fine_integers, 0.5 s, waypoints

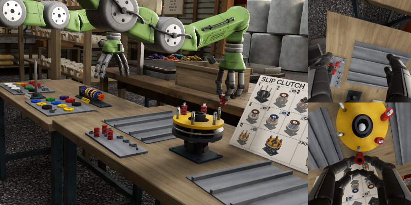R 630 -406 1029, 0 0 -100, 62 78 0, 15, tips 18 -15 146, 18 16 146, -18 7 143, -18 -6 143. L 662 135 1035, 0 0 -100, 99 -13 0, 126, tips 19 74 147, 18 -74 147, -18 -74 146, -18 74 147. Base. Camera -482 -799 1250, 83 52 -22, 54 -84 6
62967,-40623,102935,10299,29646,11,1535,1807,-1515,14623,1842,1620,14642,-1842,670,14324,-1842,-567,14329,66229,13503,103501,-23616,-20684,-33,12610,1855,7355,14680,1842,-7411,14684,-1842,-7443,14636,-1842,7405,14671,0,0,0

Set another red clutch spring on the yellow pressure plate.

61886,-40102,102802,10212,29786,-85,71,1808,-589,14267,1842,231,14147,-1842,138,14106,-1842,-38,14109,66214,13504,103518,-23616,-20684,-26,12610,1830,7284,14756,1842,-7343,14697,-1842,-7451,14630,-1842,7464,14618,-22,-6,-1
